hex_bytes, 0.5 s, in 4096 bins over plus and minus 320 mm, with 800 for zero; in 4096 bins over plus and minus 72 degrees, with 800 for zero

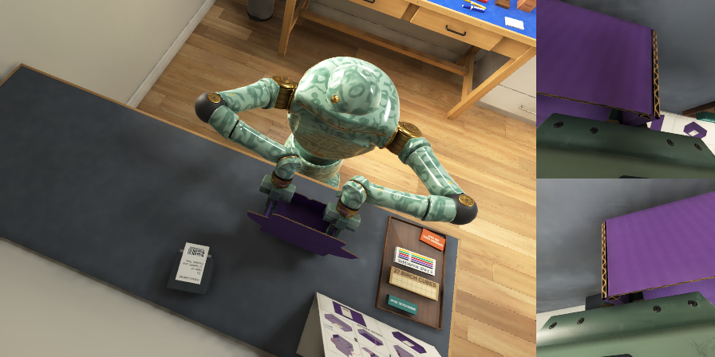R 102 926 268, -20 81 -55, 93 -1 -36, 9. L 312 923 173, -23 79 -57, 93 1 -36, 9. Base. Camera 1780, 10 92 38, 99 -10 0

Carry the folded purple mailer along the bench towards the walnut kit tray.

800800800800800800EFF800800800800800800F07800923800
